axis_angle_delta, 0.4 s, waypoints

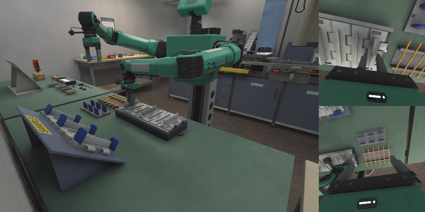R 577 -343 308, 0 0 -100, 0 -100 0, 110. L 488 -146 75, 0 0 -100, 0 -100 0, 26. Base. Camera 1035 563 409, -69 -62 -38, -66 75 0

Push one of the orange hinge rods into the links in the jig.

right position: 0.0 0.0 0.0; rotation: -0.64 -0.77 -0.03 0.1
left position: -0.4 2.8 7.3; rotation: 0.29 -0.06 -0.95 0.5
base: 0.0 0.0 0.0
